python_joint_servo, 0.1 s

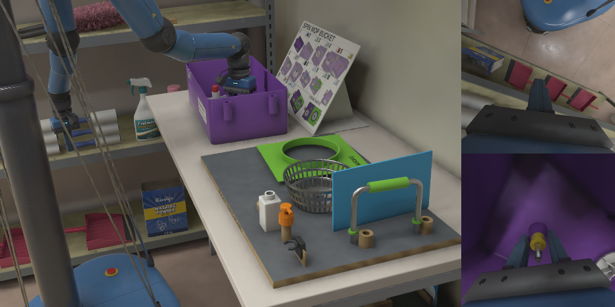R joints -18 25 54 0 -80 -12, 545 -61 852, 0 0 -100, -50 87 0, 40. L joints 92 -8 60 0 -52 0, 72 431 671, 0 0 -100, -100 -3 0, 0. Torso joints 820. Base. Camera -234 -1513 1487, 41 81 -43, 88 -47 -6
right.servo_j([-0.319, 0.434, 0.951, 0.004, -1.389, -0.205])
right.gripper.move(0.040)
left.servo_j([1.607, -0.135, 1.039, -0.001, -0.901, -0.006])
left.gripper.move(0.000)
torso.move(0.820)
base.move(0.000, 0.000, 0.000)

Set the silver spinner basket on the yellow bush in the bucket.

right.servo_j([-0.320, 0.430, 0.967, 0.004, -1.400, -0.205])
left.servo_j([1.608, -0.134, 1.037, 0.000, -0.900, -0.008])
